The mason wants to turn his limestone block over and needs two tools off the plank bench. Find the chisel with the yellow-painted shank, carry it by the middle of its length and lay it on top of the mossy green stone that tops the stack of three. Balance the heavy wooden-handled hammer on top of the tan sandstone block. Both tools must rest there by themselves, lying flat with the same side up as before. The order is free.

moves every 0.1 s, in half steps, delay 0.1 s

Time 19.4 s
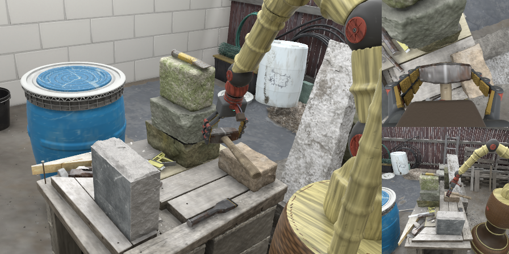C527 R540664564489597523592501540119e572515487

R581484552501464497500
R574500546501468497500
R558524537502476499500
R539542521502486499500
R517542506
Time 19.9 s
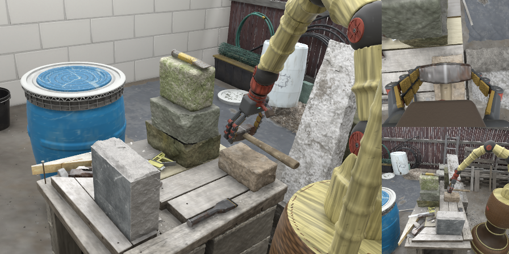C527 R558673576483597520579501562119e583523496

R503522497
R498500494
hold
hold
hold
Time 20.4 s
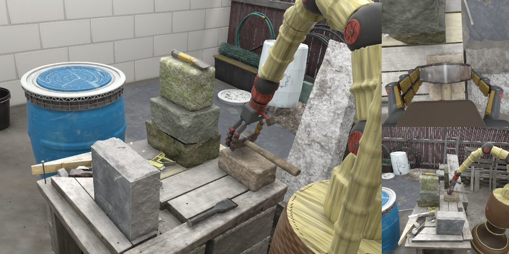C527 R558676576484596521579500562119e583526498

R501488497500498500500
R499490496
R498500494
R498512494
R498518494
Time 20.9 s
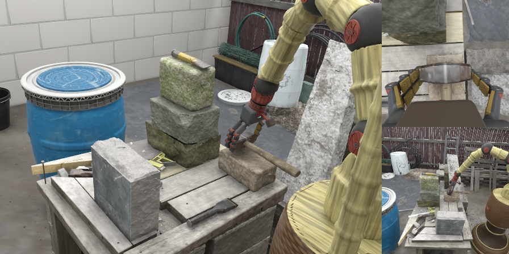C527 R557679576484597521578500562119e582528499

R499514496
R499506496
R500498496
R500496496
hold
